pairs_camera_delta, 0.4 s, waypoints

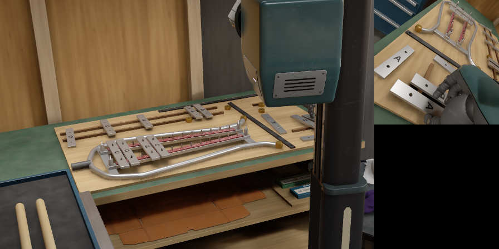R 429 -36 1807, 2 96 27, -94 11 -32, 16, tips 15 25 124, 15 68 126, 7 43 74, -10 40 66, -21 39 60. Base. Camera 692, -5 -93 -37

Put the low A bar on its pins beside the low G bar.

position x=+2 y=+8 z=+3 rotation rx=+0.0 ry=-0.1 rz=+0.3 grip=+1 thumb thumb_x=+0 thumb_y=+0 thumb_z=+0 index index_x=+0 index_y=+0 index_z=+0 middle middle_x=+0 middle_y=+0 middle_z=+0 little little_x=+1 little_y=+0 little_z=-1 | base forward=-1 left=+0 turn_left=+0.0
